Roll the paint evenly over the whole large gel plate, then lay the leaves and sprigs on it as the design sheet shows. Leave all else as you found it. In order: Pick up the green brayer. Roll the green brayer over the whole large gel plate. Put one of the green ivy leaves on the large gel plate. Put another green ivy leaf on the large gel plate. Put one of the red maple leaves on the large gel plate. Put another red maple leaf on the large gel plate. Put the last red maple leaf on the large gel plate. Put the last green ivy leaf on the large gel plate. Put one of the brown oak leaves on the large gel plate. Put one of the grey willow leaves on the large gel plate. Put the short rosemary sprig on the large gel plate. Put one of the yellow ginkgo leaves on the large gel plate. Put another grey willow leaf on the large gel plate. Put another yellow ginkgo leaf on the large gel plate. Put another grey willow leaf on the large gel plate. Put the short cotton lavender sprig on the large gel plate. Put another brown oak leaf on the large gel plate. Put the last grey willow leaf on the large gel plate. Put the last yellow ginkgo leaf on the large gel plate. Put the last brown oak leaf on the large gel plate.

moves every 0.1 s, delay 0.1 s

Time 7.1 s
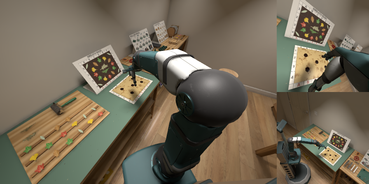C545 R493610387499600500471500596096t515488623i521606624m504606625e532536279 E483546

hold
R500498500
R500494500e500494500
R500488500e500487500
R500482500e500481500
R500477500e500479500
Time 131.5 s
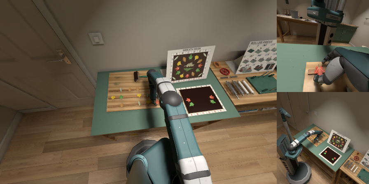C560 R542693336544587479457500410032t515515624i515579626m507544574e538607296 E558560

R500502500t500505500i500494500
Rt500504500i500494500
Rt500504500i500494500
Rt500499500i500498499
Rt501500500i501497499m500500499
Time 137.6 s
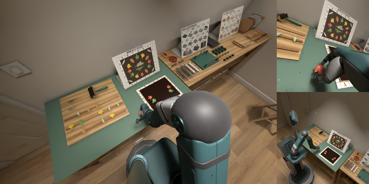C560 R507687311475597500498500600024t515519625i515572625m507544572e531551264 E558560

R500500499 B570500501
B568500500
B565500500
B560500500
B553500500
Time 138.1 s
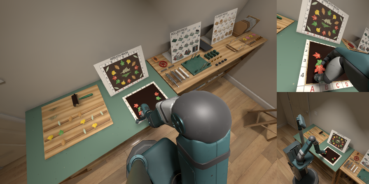C560 R507687311475597500498500600024t515519625i515572625m507544572e533551266 E558560

B545500500
B536500501
B525500501
B514500500
hold
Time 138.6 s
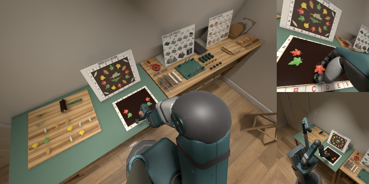C560 R507687311475597500498500600024t515519625i515572625m507544572e530551264 E558560

hold
hold
hold
R503507500500501500500
R505513499500502501500
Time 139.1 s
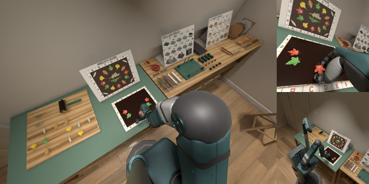C560 R507687311475597500498500600024t515519625i515572625m507544572e531551264 E558560

R504514500
R502511500i500499500
R501506499500500500500t500501500
Rt500499500i500501500
Rt500496500i500503500
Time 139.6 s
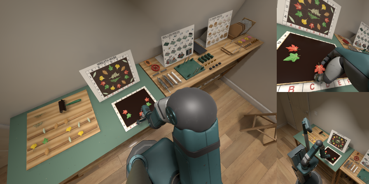C560 R509693311474597500500500600024t515519625i515572626m507544572e530556269 E558560

R500500500t500495500i500505500
Ri500506500
Rt500499500i500504500m500500501
Rm500500502
Rt500501500
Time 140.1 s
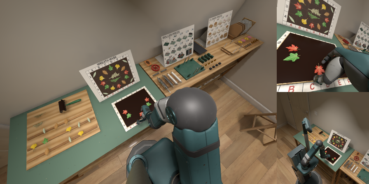C560 R509693311474597500500500600032t515514625i515578626m507544573e530556269 E558560

hold
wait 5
R500490503t500499500i501501500
R498481508500501501500
R493481525500503502500i500501500
R488487544500504503500
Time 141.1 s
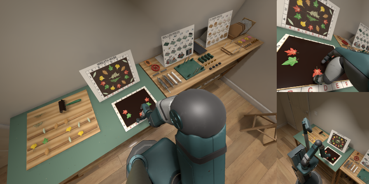C560 R508688313474596500501500600032t515514625i516579626m507544574e531553266 E558560

R485492555500505504500
R484495557501505504500
R485498556501505504500
R486500554501505504500
R490501544501504503500
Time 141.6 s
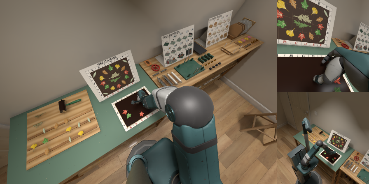C560 R499685345467594503511500599032t515514625i515579626m507544574e530560273 E558560

R493500531501503502500
R497500516
R500500505501501501500
hold
hold
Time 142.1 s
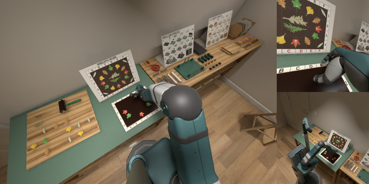C560 R497685353465593505514500599032t515514625i515580626m507544574e529563276 E558560

R501500500500500500500
B497500501
B491500501
B484500500
B478500500
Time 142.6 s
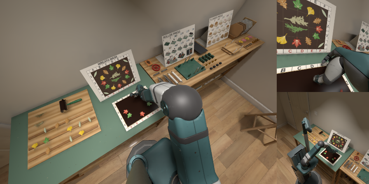C560 R497685353465593505514500599032t515514625i515580626m507544574e529563276 E558560

B471500500
B465500500
B459500499
B453500499
B448500500
